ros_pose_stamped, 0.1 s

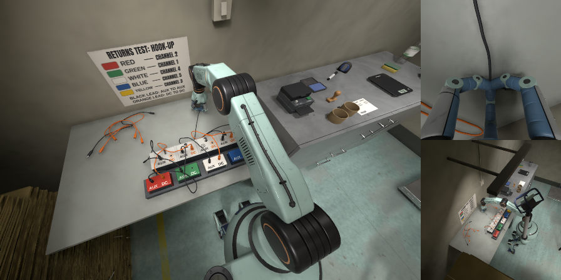R 655 51 858, 0 0 -100, 92 40 1, 0, tips 0 -5 131, 7 3 131, -6 3 131. Base. Camera 39 189 1503, 51 -17 -85, -31 -95 0
pose: {position: {x: 0.6547, y: 0.0512, z: 0.8584}, orientation: {x: 0.546, y: 0.838, z: 0.002, w: 0.002}}
gripper: {position: 0.0000}
thumb: {thumb_x: 0.0000, thumb_y: -0.0053, thumb_z: 0.1311}
index: {index_x: 0.0069, index_y: 0.0028, index_z: 0.1311}
middle: {middle_x: -0.0063, middle_y: 0.0030, middle_z: 0.1309}
base: {forward: 0.0000, left: 0.0000, turn_left: 0.000}

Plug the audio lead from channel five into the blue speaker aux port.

pose: {position: {x: 0.6547, y: 0.0514, z: 0.8689}, orientation: {x: 0.546, y: 0.838, z: 0.002, w: 0.002}}
gripper: {position: 0.0097}
thumb: {thumb_x: 0.0000, thumb_y: 0.0088, thumb_z: 0.1199}
index: {index_x: -0.0136, index_y: -0.0074, index_z: 0.1121}
middle: {middle_x: 0.0131, middle_y: -0.0079, middle_z: 0.1121}
base: {forward: -0.0001, left: 0.0001, turn_left: 0.000}
